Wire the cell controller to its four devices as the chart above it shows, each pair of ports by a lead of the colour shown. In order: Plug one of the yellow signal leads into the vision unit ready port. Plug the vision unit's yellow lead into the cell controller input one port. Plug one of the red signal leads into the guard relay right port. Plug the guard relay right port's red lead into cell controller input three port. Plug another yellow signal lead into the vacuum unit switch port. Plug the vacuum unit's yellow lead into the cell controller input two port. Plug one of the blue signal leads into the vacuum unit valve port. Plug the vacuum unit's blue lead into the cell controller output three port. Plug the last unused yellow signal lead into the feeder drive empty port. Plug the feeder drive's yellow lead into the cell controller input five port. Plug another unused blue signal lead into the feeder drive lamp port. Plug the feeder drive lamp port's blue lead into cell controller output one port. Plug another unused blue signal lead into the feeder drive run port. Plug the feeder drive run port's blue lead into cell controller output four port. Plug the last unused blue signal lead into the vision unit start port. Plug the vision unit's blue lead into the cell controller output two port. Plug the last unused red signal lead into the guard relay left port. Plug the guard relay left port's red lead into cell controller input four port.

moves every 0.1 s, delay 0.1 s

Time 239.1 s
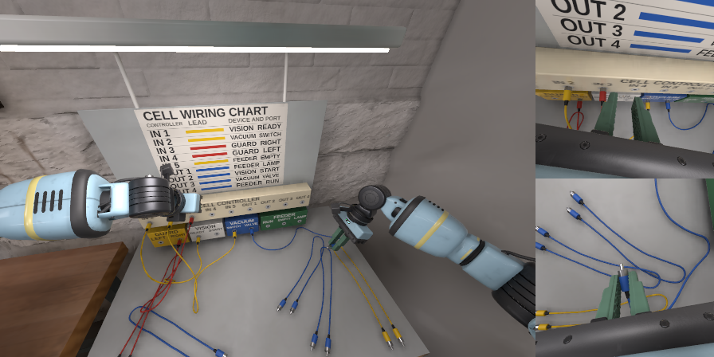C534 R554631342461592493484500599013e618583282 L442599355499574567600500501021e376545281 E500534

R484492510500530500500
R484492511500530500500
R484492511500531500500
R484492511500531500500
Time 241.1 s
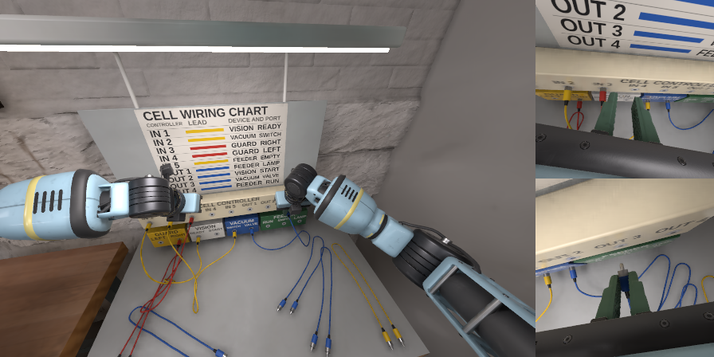C534 R519619370493593536598500519013e581583302 L442598355499574567600500501021e376545281 E500534

R500501517
R498501514
R498500512
R498500512
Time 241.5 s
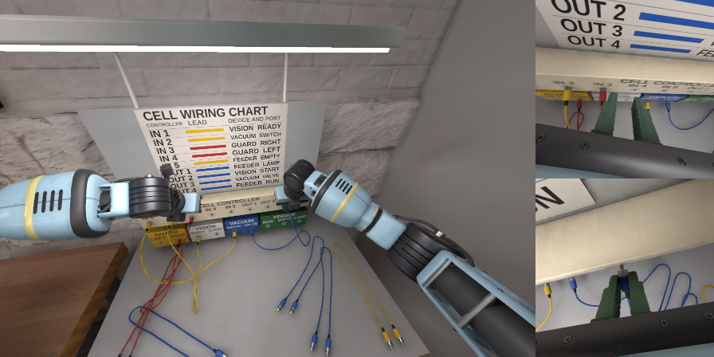C534 R519620376493593535598500519013e578580304 L442598355499574567600500501021e376545282 E500534

hold
R499500507502500500500
hold
hold
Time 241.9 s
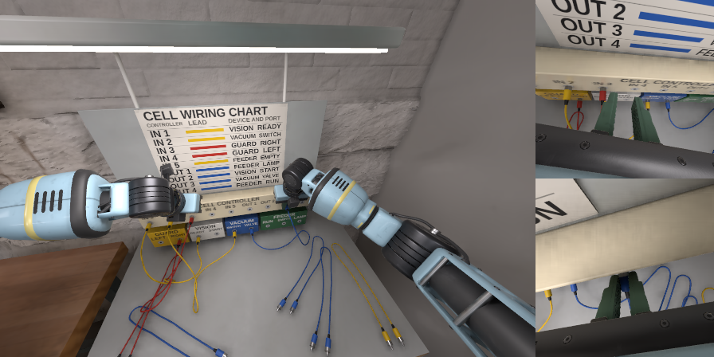C534 R518620377493593535598500519013e576580305 L442598355499574567600500501021e376545282 E500534

R500500502500500500514
R500499499
R503491491
R508484480500499500500
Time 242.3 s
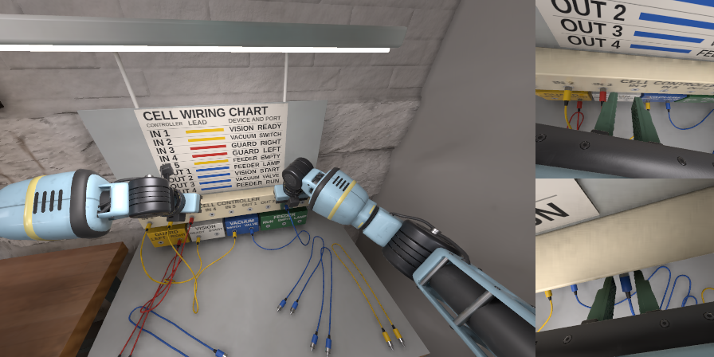C535 R519618375493593535598500519027e578580304 L442599355499574567600500501021e376545281 E500534

R519489468501491500500
R529501459502481500500
R532510458502474501500
R529512462502471501494e554506470
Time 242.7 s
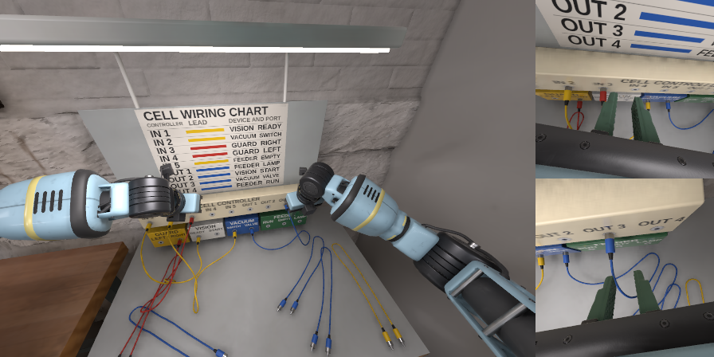C534 R529617360484592535591500542027e598584296 L442599355499574567600500501021e376545281 E500534

R524512467502469501500
R520511471502468501500
R518510474501468502500
R516509476501468502500
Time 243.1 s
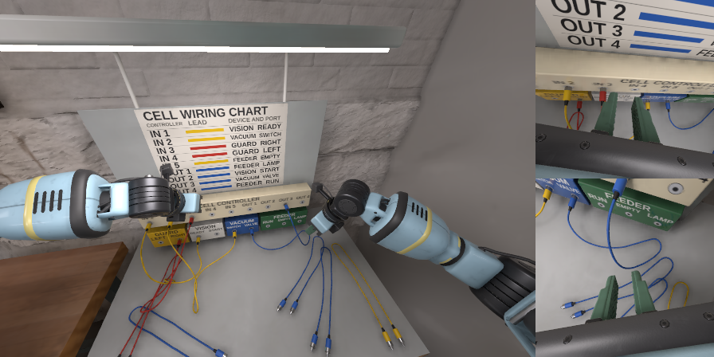C534 R539622347468591526562500579021e615584284 L442598355499574567600500501021e376545281 E500534

R515508477501468502500
R514507478501468503500
R513506479501468503500
R513507479501468502500
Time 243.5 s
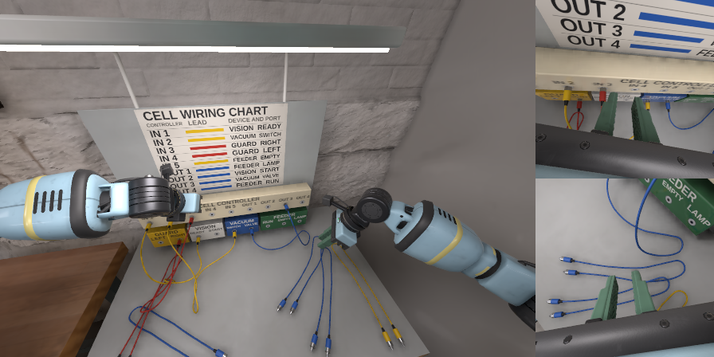C534 R545625337456589508519500598021e623583277 L442598355499574567600500501021e376545281 E500534

R514507479500468502500
R514507479500468502500
R515507479500469502500
R515507478499469502500
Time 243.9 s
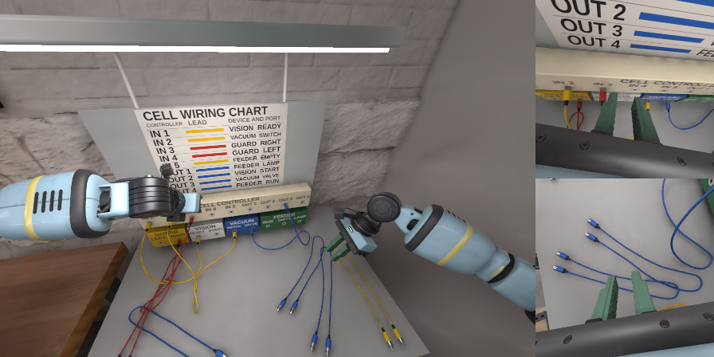C534 R551628328454588487472500596021e625582275 L442598355499574567600500501021e376545281 E500534

R515507478499468502500
R516507478499468502500
R517507477498468502500
R519508477498468502500
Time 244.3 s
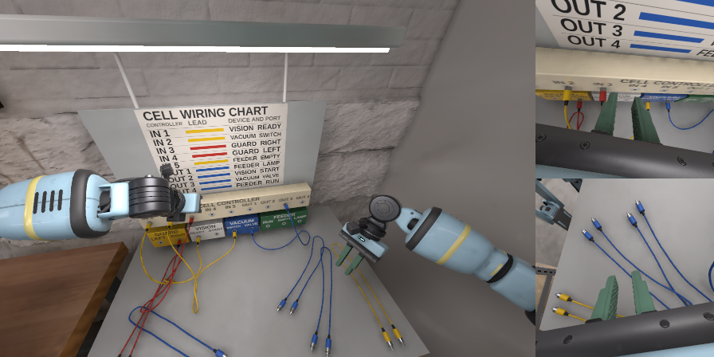C534 R558630318462585464431500572021e624583275 L442598355499574567600500501021e376545281 E500534

R521509475498468501500e501497502
R524509473498468501500
R527510470498469501500
R530513467497469500500
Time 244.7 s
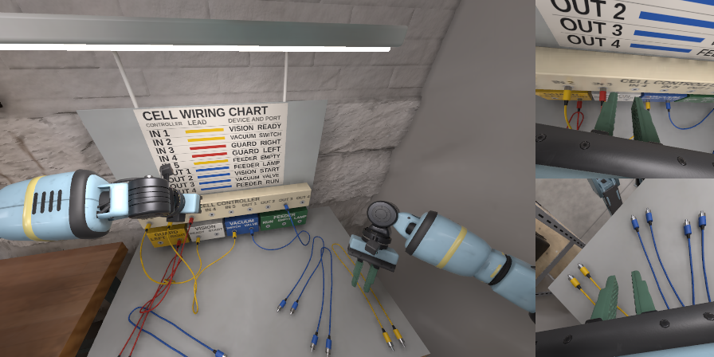C534 R569634306481583448406499533021e626582274 L442598354499574567600500501021e376545281 E500534

R532521465497471499500
R531528466498474500500
R521530477499482500500
R510527491499491500500
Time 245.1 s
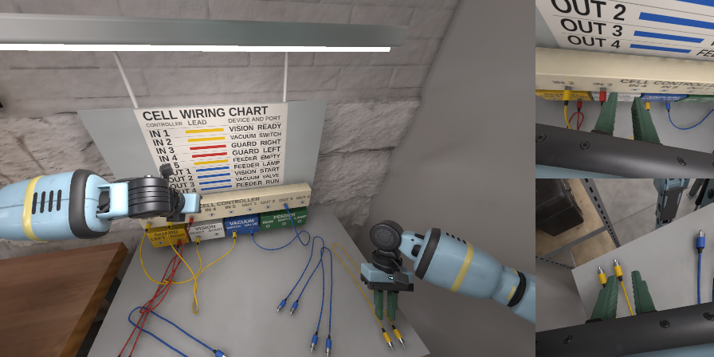C534 R581645293502581442400500497021e629583269 L442598354499574567600500501021e376545281 E500534

R502517499
R500506500500499499500
hold
hold
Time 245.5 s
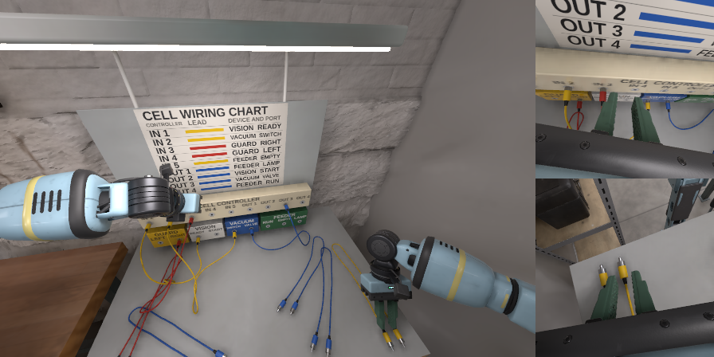C534 R582649293504581442400500493021e628585269 L442598354499574567600500501021e376545281 E500534

R502508492500499500500
R505517485500498500500
R504519487
R502515494
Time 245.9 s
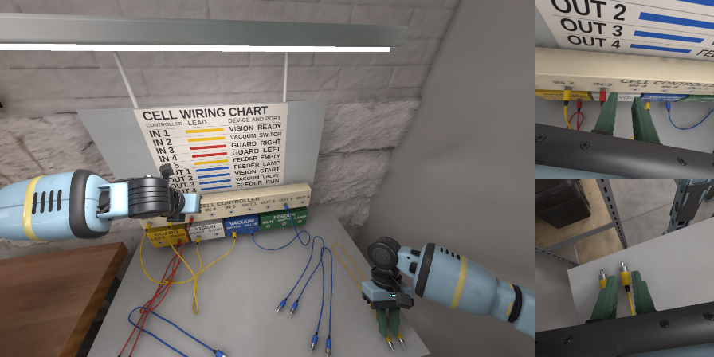C534 R583655288505581442400500492021e629586266 L442598354499574567600500501021e376545281 E500534

R500509499
hold
hold
R500500500500500500479
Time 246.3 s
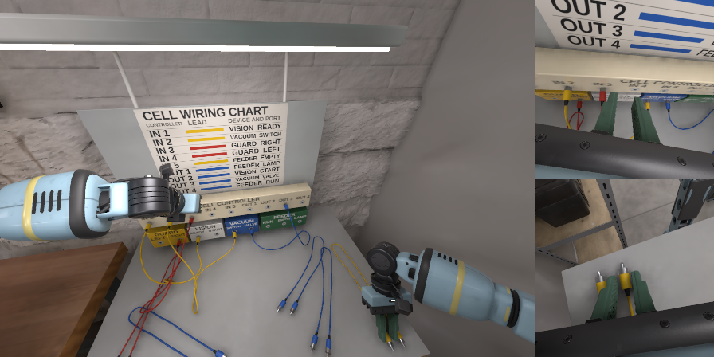C534 R583657288505581442400500492021e628587266 L442598354499574567600500501021e376545281 E500534

hold
hold
hold
hold
hold
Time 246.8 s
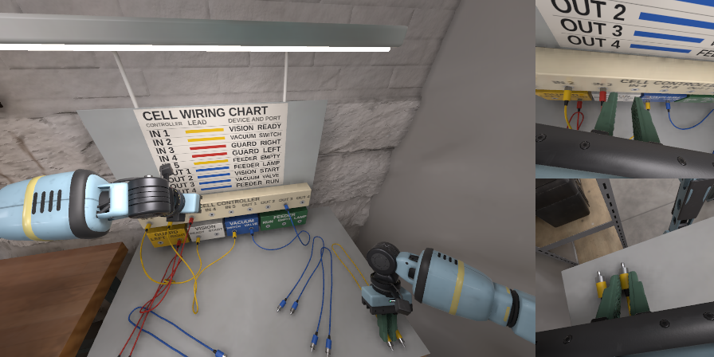C534 R583657288505581442400500492012e628587266 L442598354499574567600500501021e376545281 E500534

R500489500
R498478501500501500500
R487466510500509501500
R474461518500517501500
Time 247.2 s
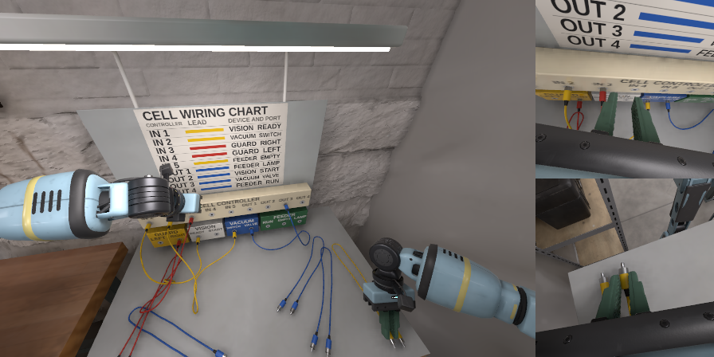C534 R581648290502581442400500497012e630584267 L442598354499574567600500501021e376545281 E500534

R464468526500523500500e491496517
R459480529499527500500e487501518
R461486529499529501500e488503514
R465489526500530501500
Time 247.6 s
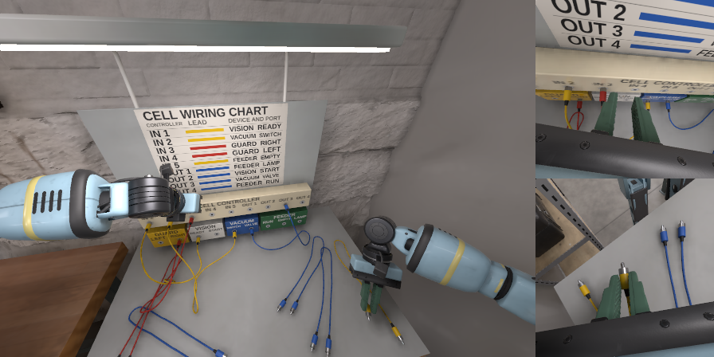C534 R565638301480581445406500534012e625584273 L442598355499574567600500501021e376545281 E500534

R469491524501530501500
R472492522501530500500
R474492521500530500500
R476492521500530501500
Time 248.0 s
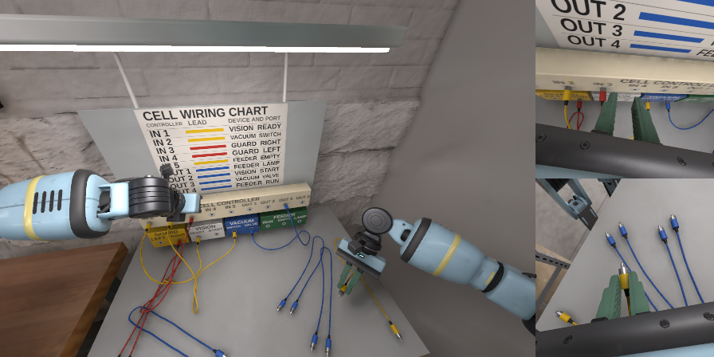C534 R552634311459582460430500572012e624586274 L442598355499574567600500501021e376545281 E500534

R478493520500531501500
R479493520500531500500
R480493519500530500500
R480493520501530500500
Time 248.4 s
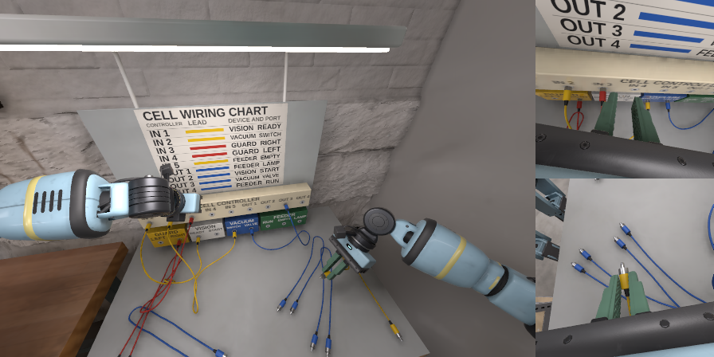C534 R542631320445582482469500595012e624587273 L442598355499574567600500501021e376545281 E500534

R481493520500530500500e501499499
R481493519500530501500
R482493520500531501500
R482494519500531500500
